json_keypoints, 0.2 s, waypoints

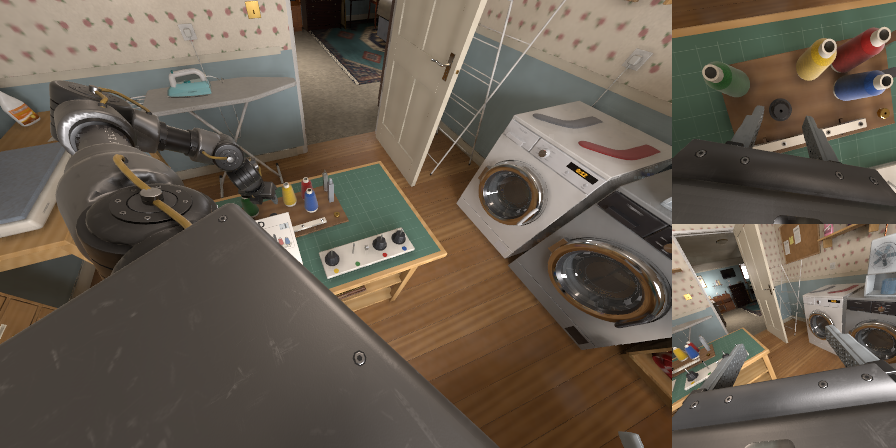R 371 -360 1135, 88 47 -7, 47 -88 0, 110. L 343 626 946, 28 23 -93, 62 -78 -1, 55. Base. Head 43 54. Camera 103 50 1578, 43 40 -81, 68 -73 0
{"right": {"points": [265.1, -415.9, 1143.0, 340.4, -302.4, 1134.7, 401.3, -417.2, 1134.6]}, "left": {"points": [309.5, 599.0, 1057.5, 366.1, 597.1, 945.3, 319.4, 655.7, 945.8]}, "base": [0.0, 0.0, 0.000], "head": [0.748, 0.945]}

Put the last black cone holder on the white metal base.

{"right": {"points": [265.3, -416.1, 1142.9, 340.6, -302.6, 1134.5, 401.5, -417.5, 1134.5]}, "left": {"points": [309.5, 599.1, 1045.8, 366.2, 597.2, 933.6, 319.6, 655.8, 934.1]}, "base": [-0.5, 0.0, -0.001], "head": [0.746, 0.945]}
